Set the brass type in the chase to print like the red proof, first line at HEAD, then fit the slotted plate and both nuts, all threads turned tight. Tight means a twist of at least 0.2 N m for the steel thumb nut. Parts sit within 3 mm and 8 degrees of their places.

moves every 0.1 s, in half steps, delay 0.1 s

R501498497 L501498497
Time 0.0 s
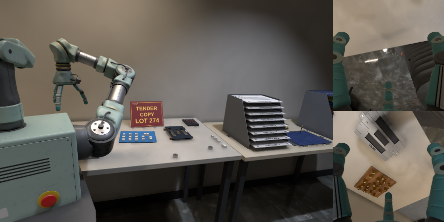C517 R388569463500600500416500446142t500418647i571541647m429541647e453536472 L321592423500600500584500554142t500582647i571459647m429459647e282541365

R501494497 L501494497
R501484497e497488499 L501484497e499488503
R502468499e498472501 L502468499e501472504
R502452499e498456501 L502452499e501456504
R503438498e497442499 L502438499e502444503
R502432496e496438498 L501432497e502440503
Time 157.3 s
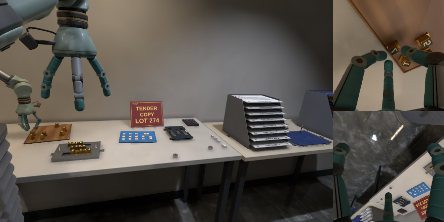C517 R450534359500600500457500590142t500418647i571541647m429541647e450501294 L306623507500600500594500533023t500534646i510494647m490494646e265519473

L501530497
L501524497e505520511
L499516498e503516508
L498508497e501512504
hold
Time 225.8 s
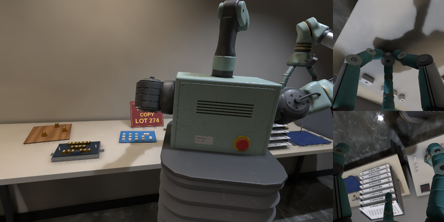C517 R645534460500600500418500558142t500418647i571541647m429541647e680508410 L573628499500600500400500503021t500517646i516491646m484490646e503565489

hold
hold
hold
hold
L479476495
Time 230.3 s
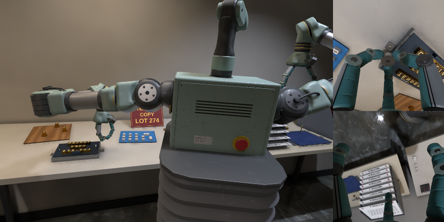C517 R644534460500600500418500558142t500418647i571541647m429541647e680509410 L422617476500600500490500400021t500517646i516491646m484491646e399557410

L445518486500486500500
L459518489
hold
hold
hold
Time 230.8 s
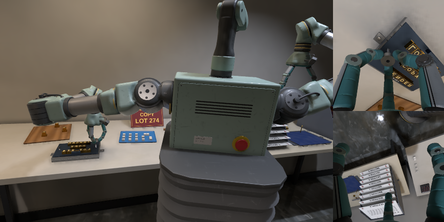C517 R644534460500600500418500558142t500418647i571541647m429541647e680509410 L415620475500600500497500400021t500517646i516491646m484491646e399560406

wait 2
L501496497
L501500497500492500500
L502510499501480502500
L503516498501474502500
L503518498
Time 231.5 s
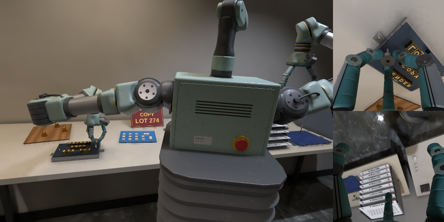C517 R644534460500600500418500558142t500418647i571541647m429541647e680509410 L415621475500600500502500400021t500517646i516491646m484491646e400561406

L501514497
L501512497
L501508497
L501504497
hold
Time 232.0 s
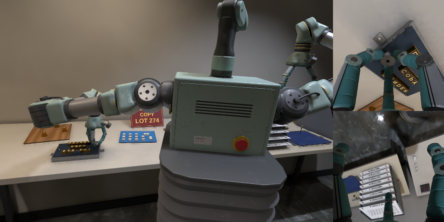C517 R644534460500600500418500558142t500418647i571541647m429541647e680509410 L415624475499600500509500400021t500517646i516491646m484491646e400563406

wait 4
L503496498
hold
hold
hold
L502502496
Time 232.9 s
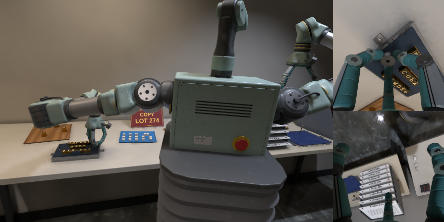C517 R644534460500600500418500558142t500418647i571541647m429541647e680509410 L415624475499600500509500400021t500517646i516491646m483491646e400563406

L502504496
L502508496
L501506497500508500500
L501504497499548498500
L501500497500596500500
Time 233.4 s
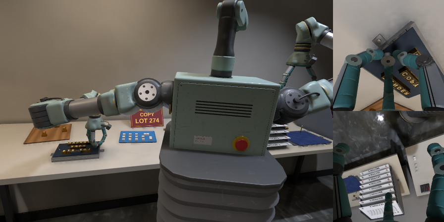C517 R644534460500600500418500558142t500418647i571541647m429541647e680509410 L415626475500600500503500400020t500517646i516491646m483491646e400563406

L501498497500634500500t499492497i490506495m513506494
L501496497500652500500
L501496497500658500500
L502496499500660500500
L502496499500662500500
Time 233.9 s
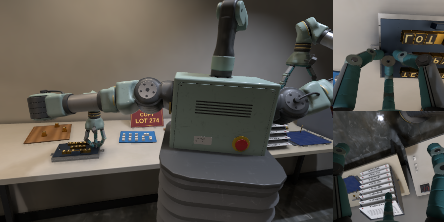C517 R644534460500600500418500558142t500418647i571541647m429541647e680509410 L415626475500600500418500442021t500518646i515491646m483491646e399556407

L502496499500662500500
L502496499500662500500
L502496499500662500500
L502496499500662500500
L504496499500662500500
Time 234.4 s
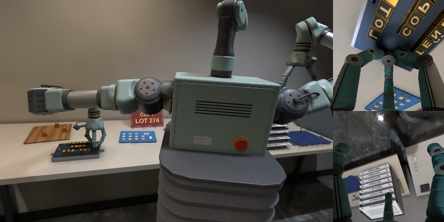C517 R644534460500600500418500558142t500418647i571541647m429541647e680509410 L415626475500600500407500537020t500518647i516492646m483491646e398552408

L504496499500660500500
L503496498500660500500
L503496498500660500500
L503496498500662500500
L503496498500662500500
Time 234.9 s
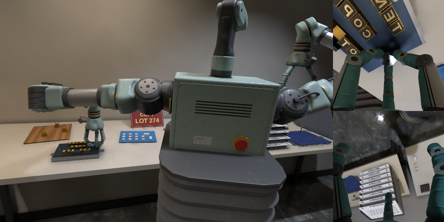C517 R644534460500600500418500558142t500418647i571541647m429541647e680509410 L415626475500600500502500600021t500518646i517492646m484491646e398550409

L505496497500662500500
L505496497500660500500
L505496497500660500500t499491496i488504495m512507494
L504496495500662500500e501504497
L502496496500662500500
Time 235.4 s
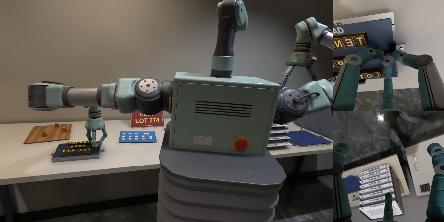C517 R644534460500600500418500558142t500418647i571541647m429541647e680509410 L415626475500600500590500543020t500517646i517490646m484490646e398549409

L502496496500662500500
L502496496500660500500
L502496496500660500500
L502496496500654500500
L501496497500620500500
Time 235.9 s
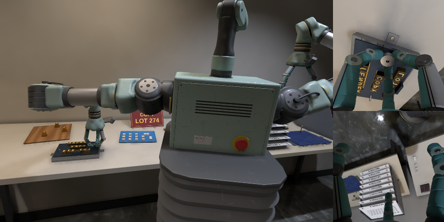C517 R644534460500600500418500558142t500418647i571541647m429541647e681508410 L416626475500600500586500448021t500516646i516490646m483490646e398550409

L501496497500580500500
L501496497500548500500
L501496497500532500500t499494497i492505496m512506494
L501496497500528500500t499496498i494504497m510505495
L501496497500526500500t499496498
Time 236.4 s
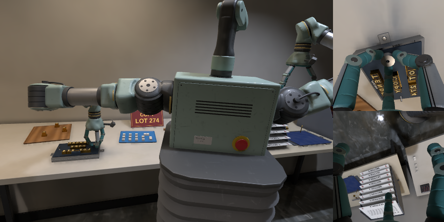C517 R644534460500600500418500558142t500418647i571541647m429541647e681509410 L415626475500600500548500412021t500517646i516490646m483490646e398549409

L502496496500526500500t499495498m511505495
L502496496500524500500t499495498
L502498496500524500500
L503498498500524500500t499494497i493505496m512506494
L501496497500526500500t499493497i491505496m513506494
